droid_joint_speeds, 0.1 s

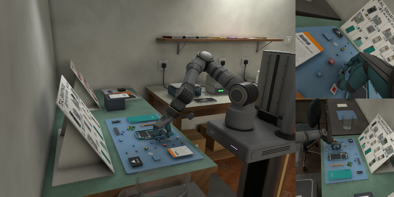R joints 75 60 84 130 -110 46 71, 475 4 14, 3 0 -100, 100 3 3, 5, tips 14 25 90, 15 49 91, 6 36 62. Torso joints 522. Base. Camera 804 749 452, -32 -90 -30, -94 33 1

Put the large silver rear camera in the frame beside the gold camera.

[0.00, 0.00, 0.00, 0.00, 0.00, 0.00, 0.00, 1.00, 0.000, 0.000, 0.000, 0.000, 0.000, 0.000, 0.000, 0.000, 0.000, 0.000, 0.000, 0.000, 0.00]
